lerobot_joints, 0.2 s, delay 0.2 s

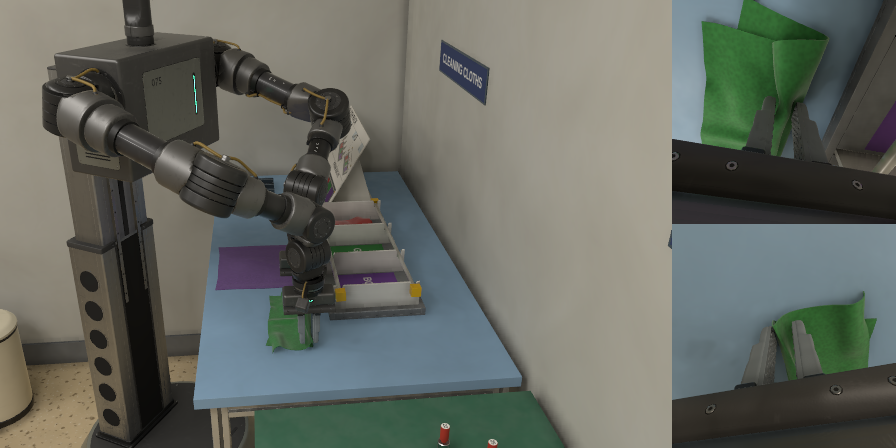R joints 78 12 -116 74 -60 -4 33, 541 -137 827, 0 0 -100, -86 -51 0, 18. L joints 79 -4 -121 82 -59 -6 117, 456 7 829, 0 0 -100, 87 50 0, 18. Torso joints 836. Base. Camera 1083 -1252 1662, -36 84 -41, 92 40 1
{"right_j1.pos": 78.2, "right_j2.pos": 11.7, "right_j3.pos": -115.7, "right_j4.pos": 73.9, "right_j5.pos": -59.9, "right_j6.pos": -3.7, "right_j7.pos": 33.3, "right_grip.pos": 16, "left_j1.pos": 79.4, "left_j2.pos": -4.1, "left_j3.pos": -120.8, "left_j4.pos": 81.6, "left_j5.pos": -58.7, "left_j6.pos": -6.1, "left_j7.pos": 116.6, "left_grip.pos": 17, "t1.pos": 835.9, "forward.pos": 0.0, "left.pos": 0.0, "turn_left.pos": 0.0}

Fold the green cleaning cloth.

{"right_j1.pos": 81.0, "right_j2.pos": 14.1, "right_j3.pos": -114.1, "right_j4.pos": 80.7, "right_j5.pos": -62.6, "right_j6.pos": -4.5, "right_j7.pos": 36.6, "right_grip.pos": 16, "left_j1.pos": 86.0, "left_j2.pos": -5.1, "left_j3.pos": -123.6, "left_j4.pos": 91.9, "left_j5.pos": -56.7, "left_j6.pos": -5.0, "left_j7.pos": 99.2, "left_grip.pos": 17, "t1.pos": 836.2, "forward.pos": 0.0, "left.pos": 0.0, "turn_left.pos": 0.0}
